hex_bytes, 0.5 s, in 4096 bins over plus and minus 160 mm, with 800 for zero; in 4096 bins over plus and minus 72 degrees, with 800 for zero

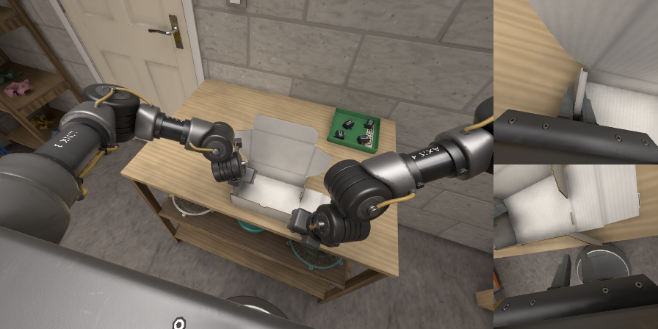R 143 588 226, -16 95 29, 91 25 -33, 19. L -9 644 451, 19 86 48, 93 0 -36, 10. Base. Head 15 52. Camera 666, 0 79 61, 100 0 0

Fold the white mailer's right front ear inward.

95E9EAA278787A780EE1B800800800800800800EAA800800800800800
